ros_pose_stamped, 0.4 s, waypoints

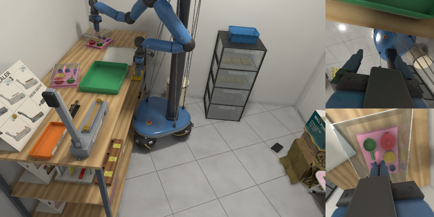R 618 -264 135, 0 1 -100, 97 -26 0, 9. L 149 215 51, 0 0 -100, 0 -100 0, 94. Base. Camera -106 1597 890, 4 -76 -65, -99 -10 6
right_pose: {position: {x: 0.6177, y: -0.2638, z: 0.1350}, orientation: {x: -0.792, y: -0.610, z: -0.003, w: 0.002}}
right_gripper: {position: 0.0087}
left_pose: {position: {x: 0.1495, y: 0.2153, z: 0.0514}, orientation: {x: 1.000, y: 0.000, z: 0.000, w: 0.000}}
left_gripper: {position: 0.0940}
base: {forward: 0.0000, left: 0.0000, turn_left: 0.000}

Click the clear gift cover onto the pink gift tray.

right_pose: {position: {x: 0.6132, y: -0.2893, z: 0.1346}, orientation: {x: -0.792, y: -0.610, z: -0.001, w: 0.001}}
right_gripper: {position: 0.0004}
left_pose: {position: {x: 0.1495, y: 0.2157, z: 0.0514}, orientation: {x: 1.000, y: 0.000, z: 0.000, w: 0.000}}
base: {forward: -0.0001, left: 0.0001, turn_left: 0.000}
